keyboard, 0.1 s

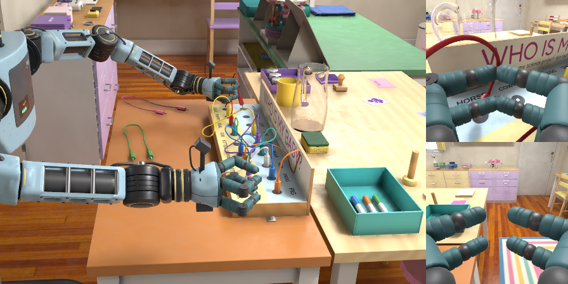R 102 470 838, 100 0 9, 9 -1 -100, 19, tips 19 -18 109, 19 18 109, -19 18 109, -19 -18 109. L 107 588 1663, 92 1 -38, -38 -1 -92, 0, tips 19 5 109, 19 -6 109, -19 -5 106, -19 5 106. Base. Camera 696, 1 42 91, 100 -2 0

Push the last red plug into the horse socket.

R> x1 L> f2
